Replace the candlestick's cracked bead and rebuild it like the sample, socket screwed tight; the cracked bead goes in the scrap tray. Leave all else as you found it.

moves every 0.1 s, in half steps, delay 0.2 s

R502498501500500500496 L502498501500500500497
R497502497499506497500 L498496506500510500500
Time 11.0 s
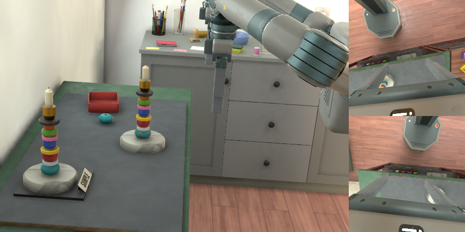C521 R536629724500600500491500400128e568576802 L534628607500600500491500400128e577575535

R489508488498514493489 L491494516500526500490
R473520473497532484500 L475490532500554500500
R454532454495550477490 L459486550500588500491
R439542439491564470500 L446484565500614500500e432488563
R430548430485574466491 L437482574499630502490
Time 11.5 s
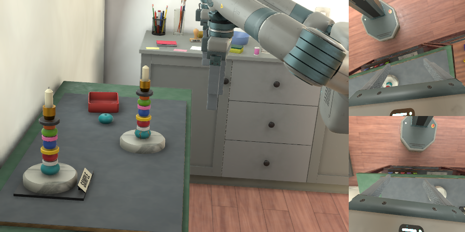C521 R532632721507600498478500402105e564577798 L531626610500600500468500405107e572574538

R425548426481578467500 L436480578499638502500
R421548423479580468490e454550452 L435478580499642502491
R420548420474580471500e460554460 L436478583500644500500
R417548417470580474490 L435478580500644500491
R413548416467582477500 L435478580502644501500e433506588
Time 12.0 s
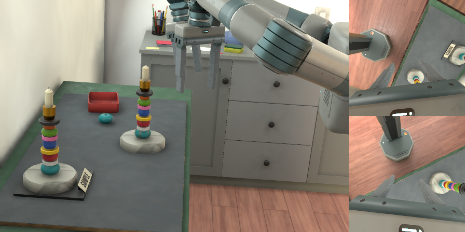C521 R517641706524595478432500426086e554586788 L517623625501600499405500468088e558573553

R409546417464582480490 L435478580501644503492e436508589
R407544416463582484500 L435478580501644503500e440508592
R406544418459582489494 L434480582501644503494e442510597
R411540424462576494500 L435482580499644502500e445512600
R418534434465568497500 L435486580499644502495e449514603
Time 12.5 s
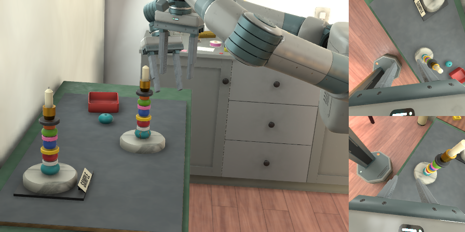C521 R499651690516583446404500473060e550598786 L504619641501600500421500561065e545574570

R434524450471554499500 L437488579499642502500e452516605
R454514465479538502500 L436492578500640500500e459516604
R475506480487522502500 L442496572500632500500e469502599
R488500490493512502497 L448498565502618501500e485478588
R497500497497504501497 L459500552501594503497e495470570
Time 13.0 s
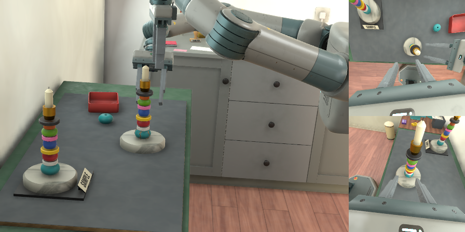C521 R487657680495571430400500507060e550606787 L491617656501600499504500600060e537576590

L470498535501568503500e499478550
L483496520501542503500
hold
hold
hold
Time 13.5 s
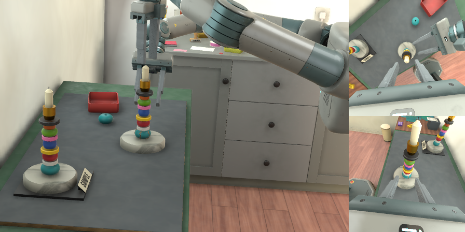C521 R486657680494571429400500509057e550606788 L485617663501600500548500588057e536572599

L502498501
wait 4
R504496499 L504498499
R505496497 L505496497
hold
L504496499
hold
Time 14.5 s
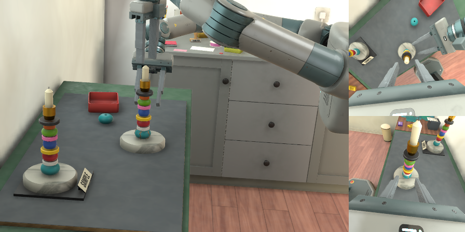C521 R486657679494571429400500509057e550606788 L485617663500600500549500587057e536572599

hold
R502510494 L503510499500504500500
R500526485 L503522499500508500496
R498552472 L501544498500516500500
R497570461 L501562498500524500497
R497582457 L501574498500530500500
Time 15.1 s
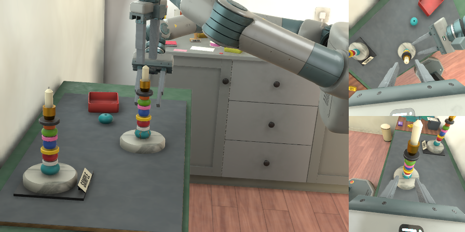C521 R486659678494571429400500509057e550608786 L485619663500600500551500586053e536574598

R498582460 L503578499500532500500e488546486
R499568470 L504572501500530500500
R502552482 L504560499500526500497
R502536492 L504544499500518500500
R503524499 L503528499499512502500
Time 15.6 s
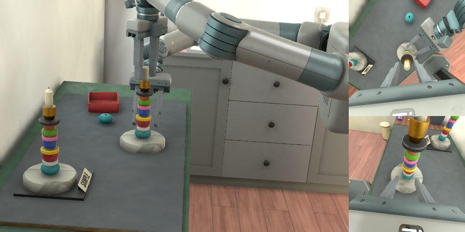C521 R485674671494571429400500509057e547617781 L484633663500600500567500575047e533582595

R503514499
hold
L500502500
L500500500500500500460
R504514501 L500500500501500498460
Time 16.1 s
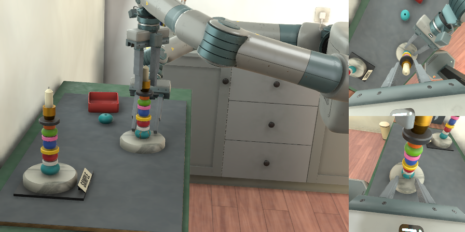C521 R485676670493570429400500509057e547618781 L485638663499600499572501570047e533584594

L502498501500500500460
L502498501500500500490
L502498501500500500490
L502498501500500500490
hold
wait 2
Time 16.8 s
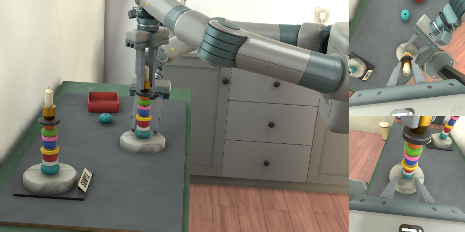C521 R485676670493570429400500509057e547619781 L485638663500600500572501570031e533584594

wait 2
L502498501500454500500
L502498501502408501500e501492503
L502498501502370501500
L502498501502354501500e505480504
L502498501502350501500
L502498501502348501500
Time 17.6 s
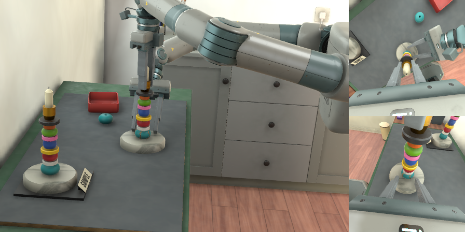C521 R485676670493570429400500509057e547619781 L485638663500600500523500597031e533583595

L500498500502348501500e505480504
L501498498502346501500
L501498498499346502500
L501498498499346502500e507478504
L501498498499346502500
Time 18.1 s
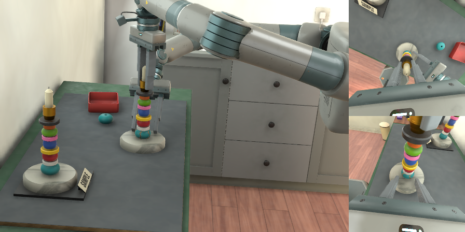C521 R485676670493570429400500509057e547619781 L485638664500600500428500569031e535578595

L503498497499346502500e508474507
L503498497499346502500
L503498497499346502500e508476507
L503498497499346502500
L503498499500346500500e509472511
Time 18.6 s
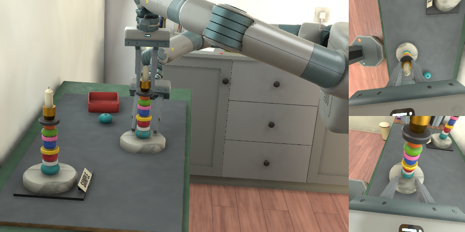C521 R485676670493570428400500509057e547619781 L484638664500600500404500473031e536574596

L503498499500346500500
L504498499500346500500
L504498499500348500500e510470516
L504498499500348500500
L504498501500348500500
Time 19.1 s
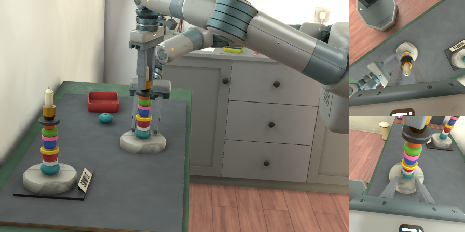C521 R485676670493570429400500509057e547618781 L484638663500600500475500403031e538568597

L504498501500346500500e512468521
L504498501500346500500
L504498501500346500500e515466526
L503498503500346500500
L503498503500346500500e516466530
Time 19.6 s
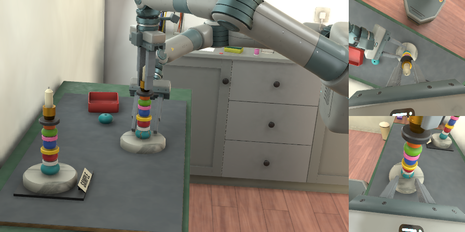C521 R485676670493570429400500509057e547619781 L484638663500600500571500429031e541561600

L503498503500346500500
L503498503500354500500
L503498503500394500500e511476526
L501498503500438500500
hold
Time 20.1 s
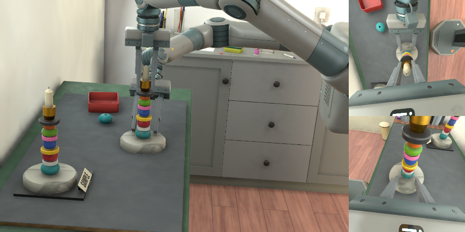C521 R485676670493570429400500509057e547619781 L485638663500600500598500520031e545554604

hold
hold
hold
L501498504500502500512
hold
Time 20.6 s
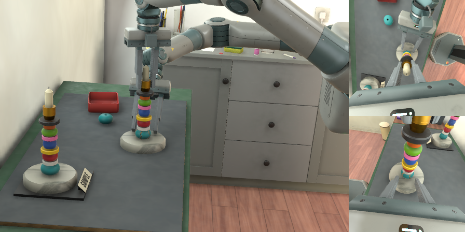C521 R485676670493570429400500509057e547619781 L485638663500600500595500532031e545553605

hold
hold
L503500499500508500500
L503500499500546500500
L503500499500590500500e477546474
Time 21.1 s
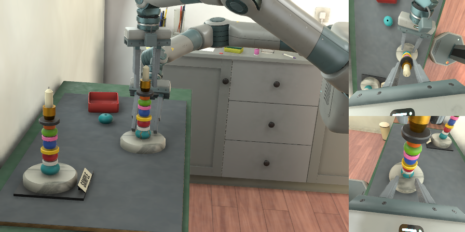C521 R485676670493570429400500509057e547619781 L485638664500600500595500530043e545553606

L501500498500624500500
L501500498500642500500
L499498497500648500500e477548478
L501498498500650500500
L501498498500650500500e483536488
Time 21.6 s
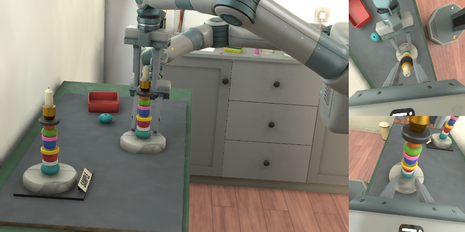C521 R485676670493570429400500509057e547619781 L485638663500600500590500456043e541561600

L503500499498650499500
L500500500500652500500
L500500500500652500500e483536495
L500498500500652500500
L502498501500652500500
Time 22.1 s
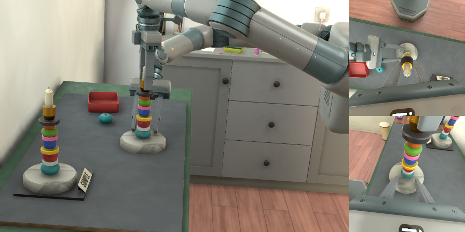C521 R485676670493570429400500509057e547619781 L485638663500600500509500400043e538568597

L502498501498652499500e489528501
L503500499498652499500
L501500498500650500500
L501500498500650500500e490528499
L500500500500648500500e493516502
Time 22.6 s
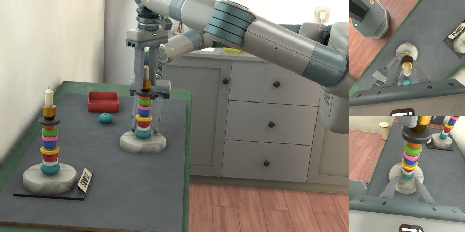C521 R485676670493570429400500509057e547619781 L485637663500600500419500441043e536574596

L500500500499648502500
L502500501500648500500e492518504
L502500501500650500500
L501498498500650500500e493522502
L501500498500650500500
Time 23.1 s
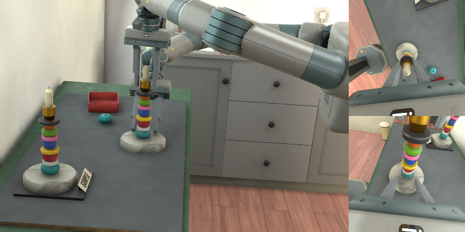C521 R485676670493570429400500509057e547619781 L485638663500600500407500537043e535577595

L503500499500652500500e493520502
L502500501500652500500
L502498501499652502500
L502500501500652500500e492522504
L501498498500652500500
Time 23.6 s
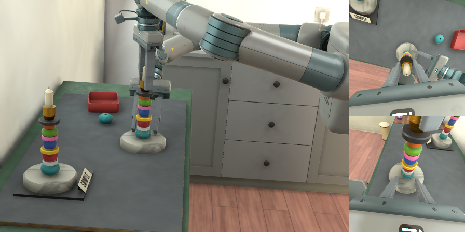C521 R485676670493570429400500509057e547619781 L485638663500600500483500599043e534581595

L500498500500646500500
L500498500500610500500
L500500500500566500500
hold
hold
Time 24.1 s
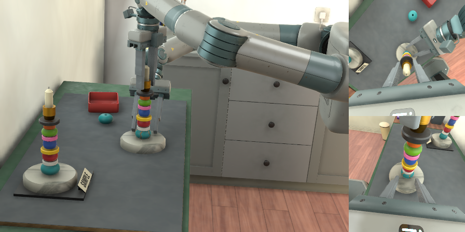C521 R485676670493570429400500509057e547619781 L485638663500600500563500577043e533585595

hold
hold
L503500499500500500460
L503500499500500500460e501492504
L502500501500500500469e501494504
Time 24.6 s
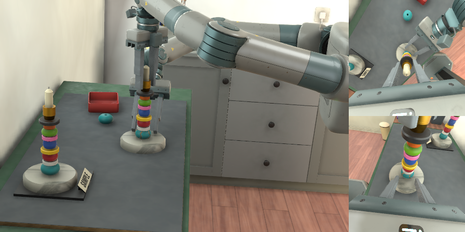C521 R485676670493570429400500509057e547619781 L485637663500600500567500574030e533585595

Le501496504
L502500501500494500500
L502500501500460500500
L502500501500416500500
L502500501500382500500e500492506
